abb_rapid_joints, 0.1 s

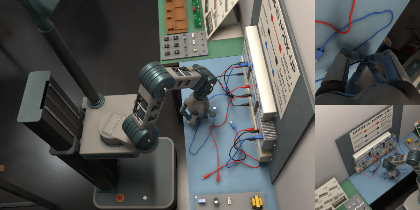R joints 27 -64 20 122 0 59 -136, 398 69 44, -28 -22 -94, -96 16 25, 9, tips 0 -18 153, 11 0 151, 0 10 151, -17 0 154. Torso joints 528. Base. Camera 469 -579 1377, -15 48 -87, 99 3 -16
MoveAbsJ [26.5,-63.8,20.4,121.6,0.3,58.7,-135.6], vmax, fine, tool0;
g_MoveTo 8.6;
Set_thumb [0.0,-17.6,153.4];
Set_index [11.0,0.0,151.3];
Set_middle [0.0,10.0,151.2];
Set_ring [-16.6,0.0,153.5];
Set_torso [527.9];
Set_base [0.0,0.0,0.0];

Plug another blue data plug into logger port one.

MoveAbsJ [26.5,-63.7,19.1,121.3,0.3,60.5,-135.6], vmax, fine, tool0;
g_MoveTo 0.0;
Set_thumb [-1.0,-2.5,145.3];
Set_index [-1.0,-3.0,143.3];
Set_middle [-3.0,-3.0,142.2];
Set_ring [8.4,-3.0,136.5];
